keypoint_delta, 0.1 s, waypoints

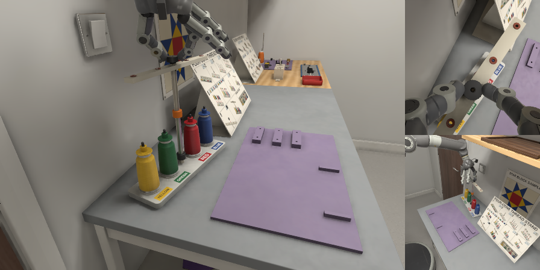R -76 78 607, -2 86 51, 100 1 4, 23, tips 0 -23 178, 30 126 156, 0 23 179, -30 126 156. Base. Camera 404, -2 44 90, 100 4 0

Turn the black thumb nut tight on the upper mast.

R485501501545499506515499492t500503499i500500500m500497499 B500500500
